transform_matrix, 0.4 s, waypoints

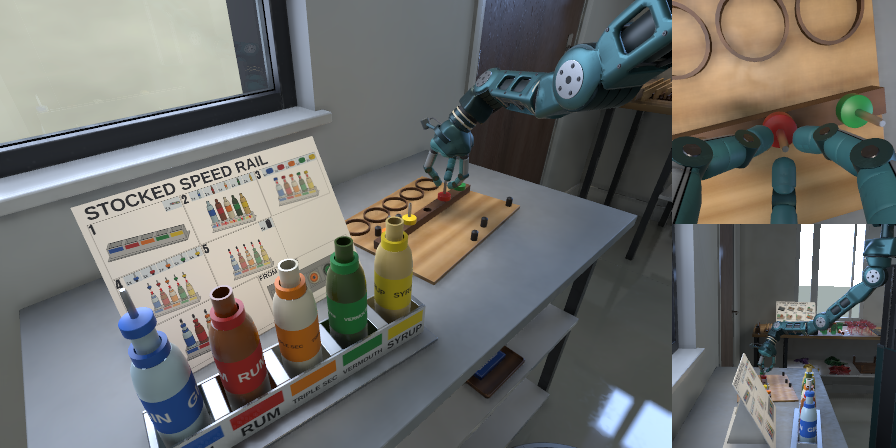R 469 -405 86, 9 -19 -98, -86 -50 2, 18, tips 0 -18 153, 14 8 153, -15 8 153. Base. Camera 293 481 503, 42 -74 -52, -89 -46 -6
matrix: 0.495 -0.864 0.087 0.469 -0.843 -0.502 -0.191 -0.405 0.208 0.021 -0.978 0.086; gripper: 0.018; thumb: 0.000 -0.018 0.153; index: 0.014 0.008 0.153; middle: -0.015 0.008 0.153
base: 0.000 0.000 0.000

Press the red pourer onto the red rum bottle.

matrix: 0.495 -0.864 0.088 0.468 -0.843 -0.502 -0.190 -0.405 0.209 0.020 -0.978 0.066; gripper: 0.016; thumb: 0.000 -0.016 0.152; index: 0.014 0.008 0.152; middle: -0.015 0.008 0.152
